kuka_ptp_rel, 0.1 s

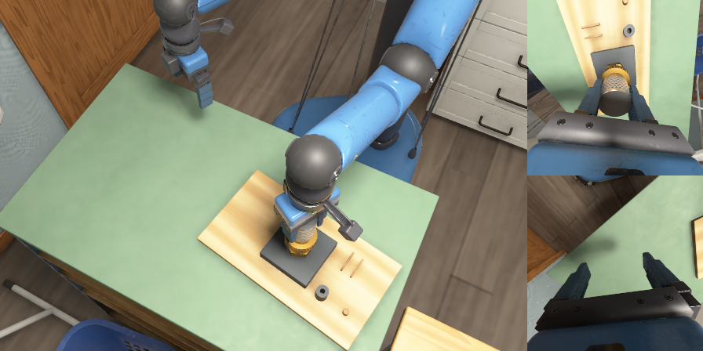R joints -21 25 86 0 -111 21, 544 -39 121, 0 0 -100, 0 100 0, 94. L joints 16 27 88 0 -114 -110, 560 357 146, 0 0 -100, 100 -7 0, 46. Torso joints 777. Camera 813 594 957, -28 -39 -88, -81 59 0

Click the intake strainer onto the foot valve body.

L: PTP_REL {A1 0.03, A2 -0.23, A3 -0.62, A4 0.01, A5 0.85, A6 -0.02}
L: GRIP(36.3)
